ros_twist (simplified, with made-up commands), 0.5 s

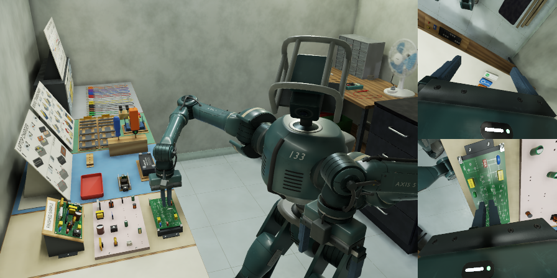R 353 -332 59, 0 0 -100, 96 -29 0, 9. L 350 366 317, 0 0 -100, 0 100 0, 110. Base. Camera 869 710 865, -51 -75 -43, -83 56 0

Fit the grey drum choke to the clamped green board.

right_twist: {linear: {x: 0.127, y: -0.172, z: -0.012}, angular: {x: 0.00, y: 0.00, z: 0.00}}
right_gripper: {position: 0.023}
left_twist: {linear: {x: 0.000, y: 0.000, z: 0.000}, angular: {x: 0.00, y: 0.00, z: 0.00}}
left_gripper: {position: 0.110}
cmd_vel: {linear: {x: 0.000, y: 0.000}, angular: {z: 0.000}}
